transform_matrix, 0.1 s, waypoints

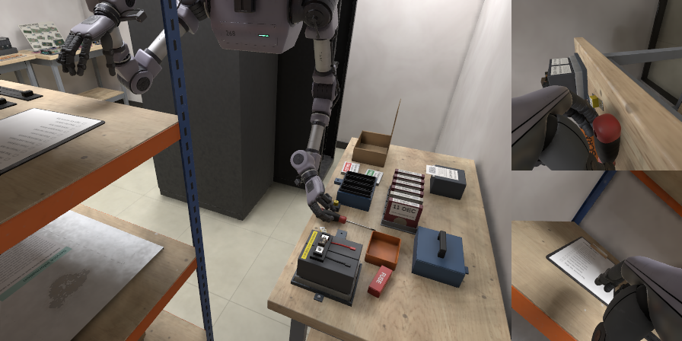R 536 -224 543, 26 -1 -97, 97 5 26, 96, tips 15 -12 123, 26 105 124, 5 106 125, -16 106 122, -40 102 103. L 208 373 26, 4 82 -57, -100 5 0, 43, tips 15 -18 124, 23 -76 125, 5 -76 125, -11 -40 66, -27 -38 60. Base. Camera 1144 476 755, -79 -33 -52, -39 92 0
right matrix: -0.049 0.965 0.258 0.536 0.998 0.054 -0.015 -0.224 -0.029 0.256 -0.966 0.543; gripper: 0.096; thumb: 0.015 -0.012 0.123; index: 0.026 0.105 0.124; middle: 0.005 0.106 0.125; ring: -0.016 0.106 0.122; little: -0.040 0.102 0.103
left matrix: -0.029 -0.999 0.038 0.208 -0.570 0.047 0.820 0.373 -0.821 0.002 -0.571 0.026; gripper: 0.043; thumb: 0.015 -0.018 0.124; index: 0.023 -0.076 0.125; middle: 0.005 -0.076 0.125; ring: -0.011 -0.040 0.066; little: -0.027 -0.038 0.060
base: 0.000 0.000 0.000

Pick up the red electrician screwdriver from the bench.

right matrix: -0.047 0.967 0.251 0.536 0.999 0.052 -0.013 -0.224 -0.025 0.250 -0.968 0.543
left matrix: -0.035 -0.998 0.044 0.208 -0.574 0.056 0.817 0.373 -0.818 0.004 -0.575 0.018; gripper: 0.044; ring: -0.011 -0.039 0.066
base: 0.000 -0.001 0.000
